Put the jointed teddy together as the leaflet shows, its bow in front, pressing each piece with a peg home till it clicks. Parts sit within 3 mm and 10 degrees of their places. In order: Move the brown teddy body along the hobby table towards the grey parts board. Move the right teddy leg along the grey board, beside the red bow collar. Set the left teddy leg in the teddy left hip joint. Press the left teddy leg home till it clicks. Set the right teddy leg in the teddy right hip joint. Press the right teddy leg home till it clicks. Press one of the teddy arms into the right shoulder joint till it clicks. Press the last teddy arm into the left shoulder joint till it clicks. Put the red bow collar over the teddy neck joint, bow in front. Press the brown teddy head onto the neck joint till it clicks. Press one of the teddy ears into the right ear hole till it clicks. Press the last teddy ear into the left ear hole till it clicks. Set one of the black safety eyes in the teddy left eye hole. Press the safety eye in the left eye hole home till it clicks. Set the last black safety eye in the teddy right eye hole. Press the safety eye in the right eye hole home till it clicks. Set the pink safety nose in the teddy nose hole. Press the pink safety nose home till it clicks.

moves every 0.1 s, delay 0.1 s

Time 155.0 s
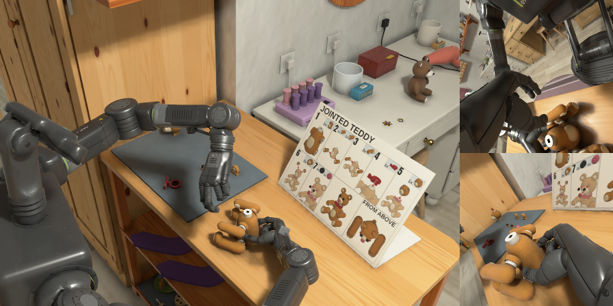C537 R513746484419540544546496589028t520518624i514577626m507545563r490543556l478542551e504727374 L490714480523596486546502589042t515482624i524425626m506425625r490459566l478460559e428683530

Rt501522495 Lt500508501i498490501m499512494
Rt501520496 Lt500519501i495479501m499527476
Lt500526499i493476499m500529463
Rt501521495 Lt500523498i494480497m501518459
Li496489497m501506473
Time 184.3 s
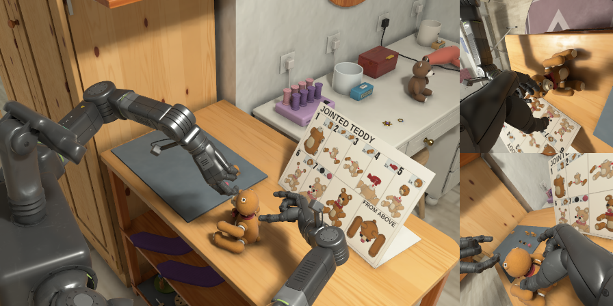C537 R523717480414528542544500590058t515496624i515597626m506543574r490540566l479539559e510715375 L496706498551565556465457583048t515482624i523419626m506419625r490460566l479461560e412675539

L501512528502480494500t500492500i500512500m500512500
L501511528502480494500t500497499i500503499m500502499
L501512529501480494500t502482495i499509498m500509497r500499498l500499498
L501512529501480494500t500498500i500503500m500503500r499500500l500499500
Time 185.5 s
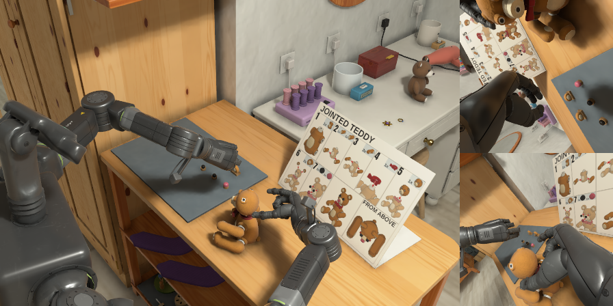C537 R520717481414528542544500590058t515496624i515597626m506543574r490540566l479539559e510715375 L494718534505553585407471524019t515469624i524435625m506435625r490460566l478461560e409684541

L501512530502481494500m500499500
L501511529502481494500
L502512530502480494500
L502512530502480494500
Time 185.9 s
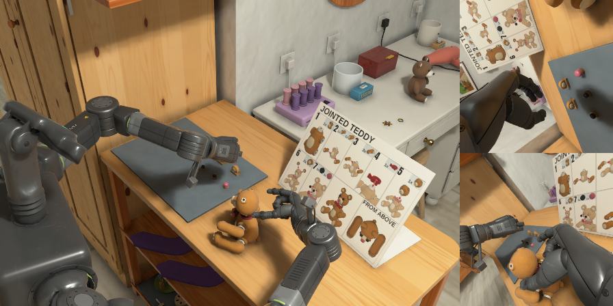C537 R520717481414528542544500590058t515496624i515597626m506543574r490540566l479539559e510715375 L493723546486552584402479497023t515472624i524434626m506434625r490460566l478461560e411688540

L502513529502481494500e498505501
L501514529502481493500
L501515529502480493500
L501517528502480494500
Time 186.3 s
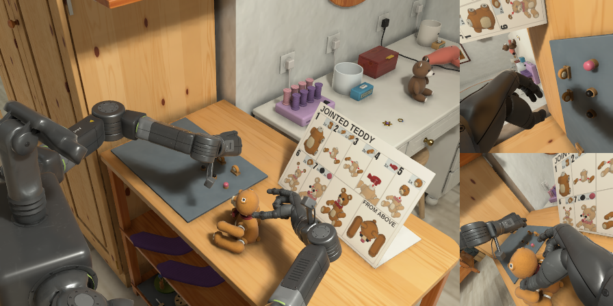C537 R520717481414528542544500590058t515496624i515597626m506543574r490540566l479539559e510715375 L492728558468552579406488470023t515472624i524434626m506434625r490460566l478461560e415691538

L502519527501480494500
L502521523501481494500
L503523519502483495500
L503524511502487496500
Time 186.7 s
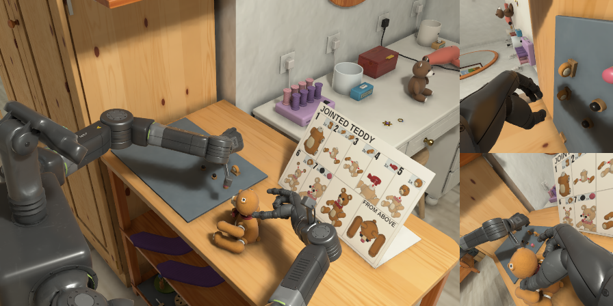C537 R521717481414528542544500590058t515496624i515597626m506543574r490540566l479539559e510715375 L491735568452555568417496444023t515472624i524434626m506434625r490460566l478461560e422697533

L502522506501491497500
L502515502501495498500
hold
L502503500500500500500
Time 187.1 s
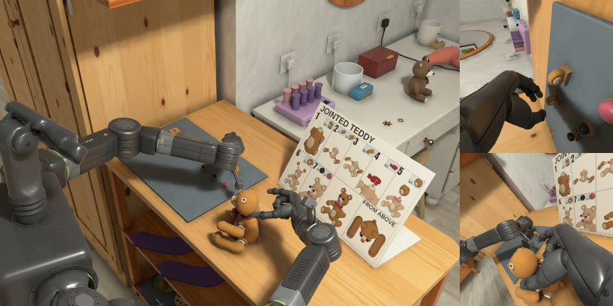C537 R520717481414528542544500590058t515496624i515597626m506543574r490540566l479539559e510715375 L491742570446555563424500435023t515472624i524434626m506434625r490460566l478461560e425700531

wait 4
L503501500
hold
hold
hold
R501502499500501501500
R499502499499502501500
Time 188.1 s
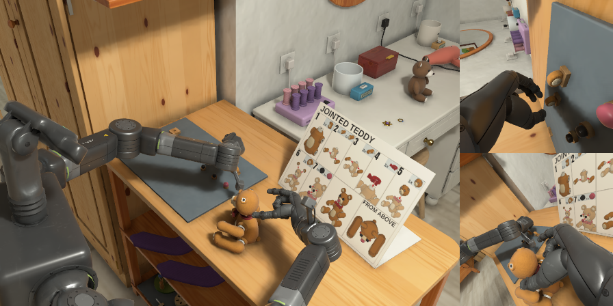C537 R520717481414528542544500590058t515496624i515597626m506543574r490540566l479539559e510716374 L491742570446556563424500435023t515472624i524434626m506434625r490460566l478461560e425700530

R494504502499502501500
R488505507
R485507509 L502502501
R485507509
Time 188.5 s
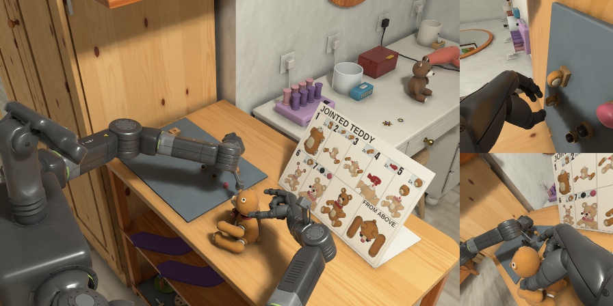C537 R516718482414527544546501589058t515496624i515597626m506543574r490540566l479539559e509717373 L491742570446556563424500435023t515472624i524434626m506434625r490460566l478461560e425700530

R489507507
R493505504
R498503502
hold
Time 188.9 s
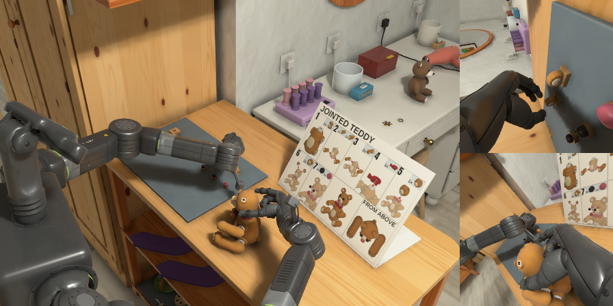C537 R511719485414527544546501589058t515496624i515597626m506543574r490540566l479539559e509719372 L491742570446556563424500435023t515472624i524434626m506434625r490460566l478461560e425700530

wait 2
Rt500505500i500497500
hold
Rt500505500i500497500
Rt500505500i500497500
Rt500505500
Rt500505500i500497500
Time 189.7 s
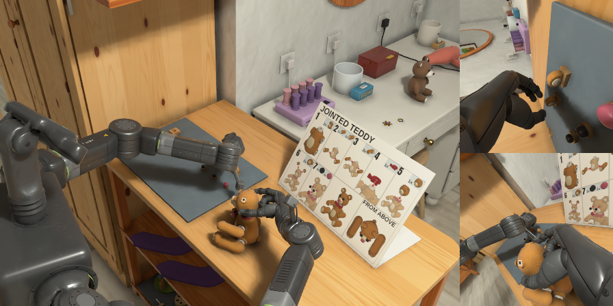C537 R511719485414527544546501589048t515504624i515592626m506543574r490540566l479539559e509719373 L491742570446556563424500435023t515472624i524434626m506434625r490460566l478461560e425700530

Rt500504500i500497500
Rt500504500
Rt500504500i500497500
R502502500t500504500
Rt499504500i500497500
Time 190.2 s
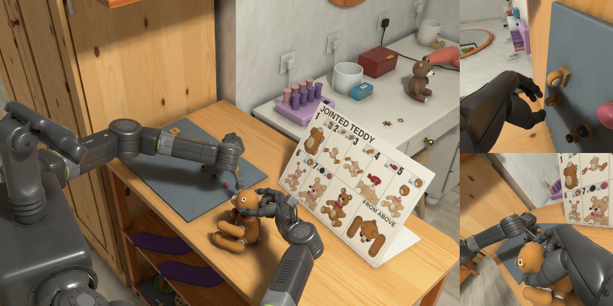C537 R511719485414527544546501589042t515509624i515588626m506543574r490540566l479539559e509719373 L491742570446556563424500435023t515472624i524434626m506434625r490460566l478461560e425700530

Rt499498500i500497500
Rt500498500
Rt501508500i501494500m500500499
Rt502528496i502476497m501500497r500500498l500500498
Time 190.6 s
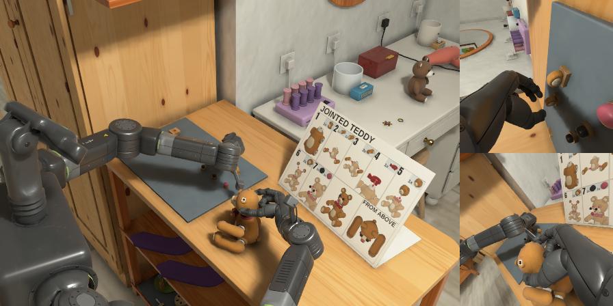C537 R511719485414527544546501589041t515508625i515585626m506543574r490540566l479539559e509719373 L491742570446556563424500435023t515472624i524434626m506434625r490460566l478461560e425700530

Rt503544489i504460491r500500497
Rt503546486i504455487m500500497l501500497
Rt503547485i505453485m500500497r500500497
Rm500500497r500500497l501500498
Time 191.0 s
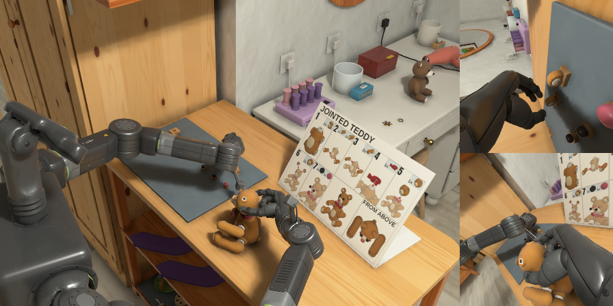C537 R511719485414527544546501589036t515513625i512584625m506543570r490540563l479539556e509719373 L491742570446556563424500435023t515472624i524434626m506434625r490460566l478461560e425700530

R502503500500500500500m500500497l500500498
Rm500500497r500500497l500500498
L502503500
Rm500500497r500501497l500501498 L502508500
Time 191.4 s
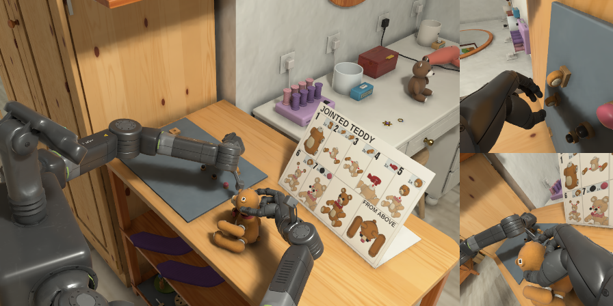C537 R511719485414527544546501589036t516513625i516585626m506543567r490540560l479540554e509719372 L491742570446556563424500435023t515472624i524434626m506434625r490460566l478461560e425700530

L502515499500501500500
L502517499e491503506
Rm500501498r500501498l500501498 L502514500
L502508501
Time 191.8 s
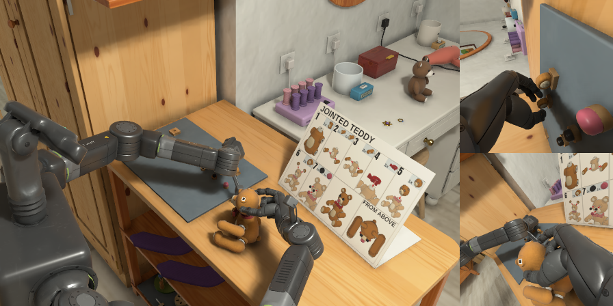C537 R511719485414527544546501589036t515513625i516585626m506544564r490541557l479541552e509719372 L491747570447556564423500436023t515472624i524434626m506434625r490460566l478461560e425702530

L502505500
Rm500501499r499502499
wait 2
Lt500495500i500506500m500505500
hold
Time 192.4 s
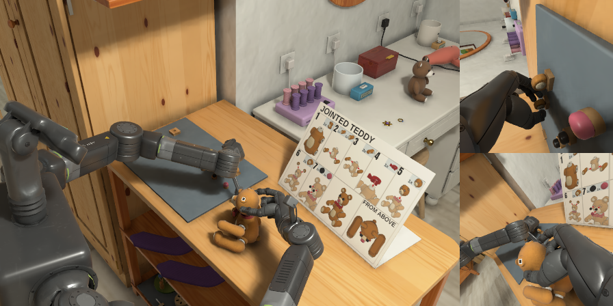C537 R511719485414527544546501589037t515513625i516585626m506545563r490543556l478541551e509719372 L491748570447556564423500436023t515472624i524434626m506434625r490460566l478461560e425702530

Li500506500
Lt500496500i499506500m500505500
Lt500497500i499501499m500505500
Lt500497500
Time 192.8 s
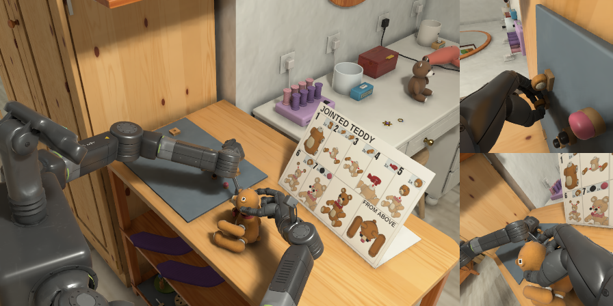C537 R511719485414527544546501589037t515513625i516585626m506545563r490543556l478541551e509719372 L491748570447556564423500436011t515466624i524440626m506440625r490460566l478461560e425702530

Lt499500500i500504499m500500499
Lt501484494i499511497m499507496r500500498l501500498
Lt503470486i497518494m499514493r500500497
Lt504466482i496520491m499517491l501499497
